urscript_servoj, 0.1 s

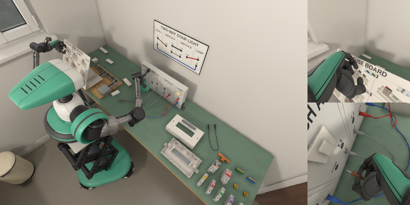R joints 66 13 -61 73 36 -94 152, 619 -38 77, 43 45 -79, -2 -86 -50, 1, tips 20 34 106, 19 55 108, 6 45 62, -10 43 56, -22 42 51. L joints -25 44 87 132 71 -91 52, 292 525 345, 57 -25 -78, -56 -81 -16, 13, tips 17 -27 106, 17 -67 107, 7 -43 74, -10 -40 66, -22 -39 60. Torso joints 290. Base. Camera -54 -719 1146, 45 39 -80, 68 -73 2
servoj([1.1509, 0.2344, -1.0699, 1.2800, 0.6243, -1.6471, 2.6526]) # right
rq_move(252) # right
set_thumb([0.020, 0.034, 0.106]) # right
set_index([0.019, 0.055, 0.108]) # right
set_middle([0.006, 0.045, 0.062]) # right
set_ring([-0.010, 0.043, 0.056]) # right
set_little([-0.022, 0.042, 0.051]) # right
servoj([-0.4345, 0.7686, 1.5187, 2.3062, 1.2370, -1.5839, 0.9128]) # left
rq_move(220) # left
set_thumb([0.017, -0.027, 0.106]) # left
set_index([0.017, -0.067, 0.107]) # left
set_middle([0.007, -0.043, 0.074]) # left
set_ring([-0.010, -0.040, 0.066]) # left
set_little([-0.022, -0.039, 0.060]) # left
set_torso([0.290])
set_base([0.000, 0.000, 0.0000])

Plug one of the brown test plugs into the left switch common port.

servoj([1.1613, 0.2301, -1.0690, 1.2548, 0.6348, -1.6357, 2.6121]) # right
rq_move(255) # right
set_thumb([0.020, 0.040, 0.104]) # right
set_index([0.020, 0.050, 0.105]) # right
set_little([-0.021, 0.042, 0.051]) # right
set_index([0.017, -0.068, 0.107]) # left
set_little([-0.021, -0.039, 0.060]) # left
set_base([0.000, 0.000, 0.0002])
